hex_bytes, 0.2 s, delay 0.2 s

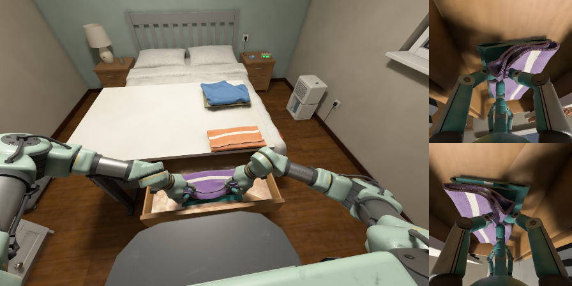R 77 651 326, -39 92 8, -34 -6 -94, 15, tips 0 -17 147, 13 7 147, -13 8 146. L -112 650 299, 35 92 18, -59 7 81, 19, tips 0 21 146, 14 -8 146, -13 -8 146. Base. Head -8 48. Camera 1433, 0 74 67, 100 0 0

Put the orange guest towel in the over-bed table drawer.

7EE7FC7D8800800800E5D8008008008008008008008008007E98007D3800800800DF5800800800800800800800800800800800800800800
